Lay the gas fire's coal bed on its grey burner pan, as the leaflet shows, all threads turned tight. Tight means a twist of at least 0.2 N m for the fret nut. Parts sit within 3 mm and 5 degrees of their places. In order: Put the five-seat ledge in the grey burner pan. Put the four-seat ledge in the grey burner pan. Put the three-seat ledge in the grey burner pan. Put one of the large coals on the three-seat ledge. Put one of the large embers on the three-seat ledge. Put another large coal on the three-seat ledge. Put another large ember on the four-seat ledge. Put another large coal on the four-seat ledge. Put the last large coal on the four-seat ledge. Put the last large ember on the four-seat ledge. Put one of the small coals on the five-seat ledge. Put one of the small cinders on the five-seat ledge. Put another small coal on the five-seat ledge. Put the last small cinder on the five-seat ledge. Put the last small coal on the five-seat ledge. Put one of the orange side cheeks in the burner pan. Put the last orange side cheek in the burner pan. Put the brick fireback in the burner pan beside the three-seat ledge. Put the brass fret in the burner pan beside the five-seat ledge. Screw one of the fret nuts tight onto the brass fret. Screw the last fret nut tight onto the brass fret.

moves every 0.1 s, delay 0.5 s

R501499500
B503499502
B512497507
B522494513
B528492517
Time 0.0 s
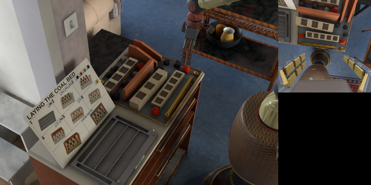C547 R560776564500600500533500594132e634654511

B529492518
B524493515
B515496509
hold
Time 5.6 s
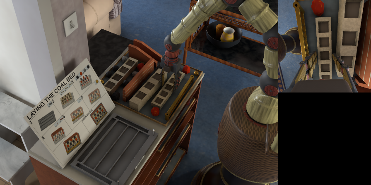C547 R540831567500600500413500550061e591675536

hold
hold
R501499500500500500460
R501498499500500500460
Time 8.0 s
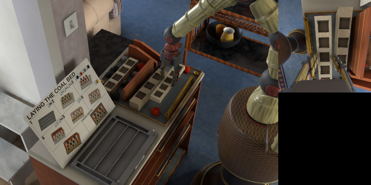C547 R537814560500600500413500550053e599666527

R475498451
R475498451
R476498451499500502500
R476498451
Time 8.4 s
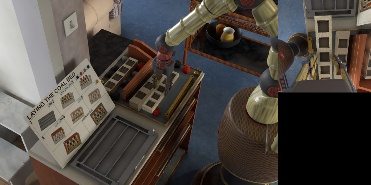C547 R527811540500600502413499550053e597665517

R476498451
R476498451500500501500
R476498450
R476498450
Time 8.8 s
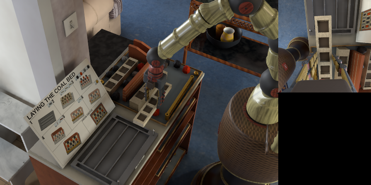C547 R517811519499600503413498549053e591667509

R475500451500500502500
R476502452
R478510454
R480521459
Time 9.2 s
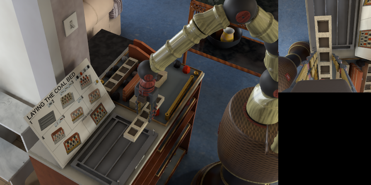C547 R507811498498600503413496550053e586670500

R485529470
R492531484499499501500
R498523495
R501511501
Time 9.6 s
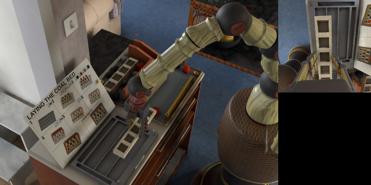C547 R497812478497600505413495550053e579674491

hold
hold
hold
hold
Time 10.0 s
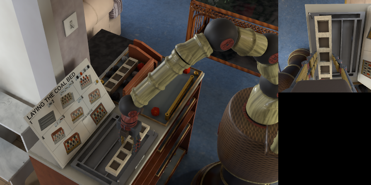C547 R491822464497600504413495549053e570684483

R502501500
R503504499500501500500
R503506499
R502505500
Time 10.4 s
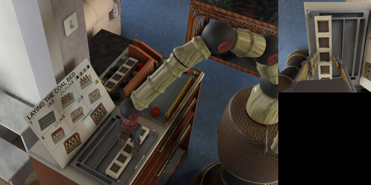C547 R491826464496600504413495549053e569685483

R501504501
R501503501500500501500
R502501499
R502499497500500500500
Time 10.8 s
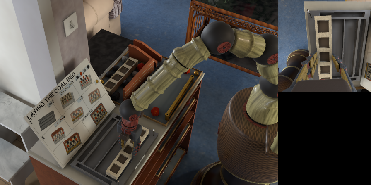C547 R491827464496600504413495549053e569686483

R501499498499500498500
R500502500498500496500
R500504501497500497500
R500505502498500498500
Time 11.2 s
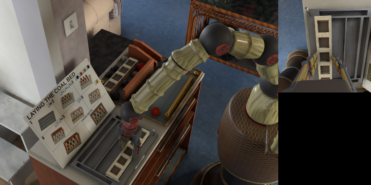C547 R491830464496600504413495550053e567687482

R501504502498500500500
R501502501
R501500501
R501499501
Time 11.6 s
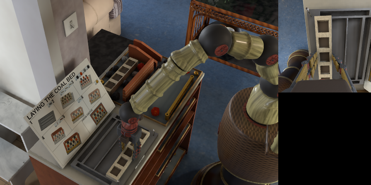C547 R491831463498600502413497550053e566688482

hold
hold
R501499501500500500510
R501499501500500500509
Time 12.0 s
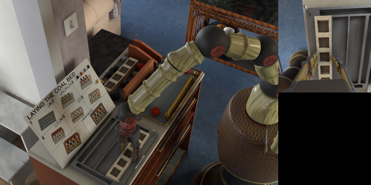C547 R491833463500600500413500550053e565690483

hold
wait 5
R502498500
hold
R501491504
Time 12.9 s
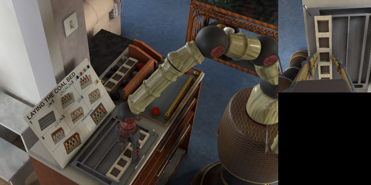C547 R491833464500600500413500550053e564690483

R500479512
R498471525
R498471539
R497477550
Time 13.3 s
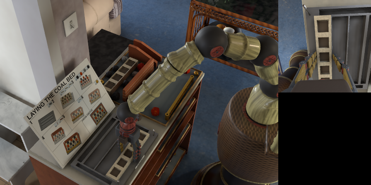C547 R491834464500600500413500550063e564690483

R496482554
R496486555
R496487555
R496487555
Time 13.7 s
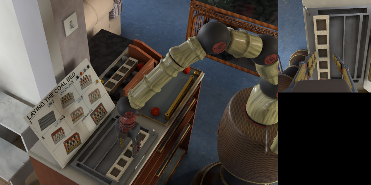C547 R490827468500600500413500550063e567686486

R496486556501501501500
R496487556
R496487556
R496488555
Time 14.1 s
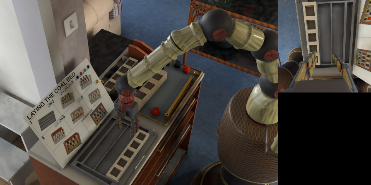C547 R488820489500600499413501550063e569682497

R496488555
R496488555
R496487555
R496487555
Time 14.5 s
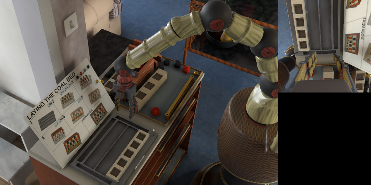C547 R486815512499600499414500551063e570681508

R496487556
R496488556
R496488555
R496489555
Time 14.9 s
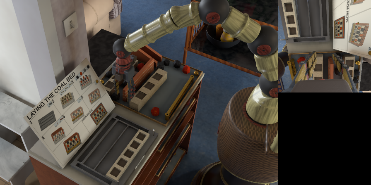C547 R483811535499600500414500551063e570682518

R496491556
R496500554
R496513549
R498524536
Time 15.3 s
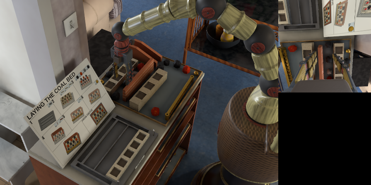C547 R481806558500600500414500550063e569684529

R499528519
R501522504
R501510498
hold
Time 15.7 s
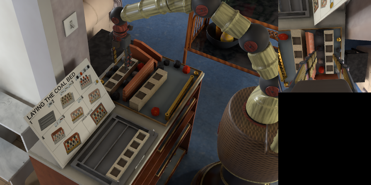C547 R478803580500600500414500550063e566691540

R501497499501500501500
hold
hold
R501509498
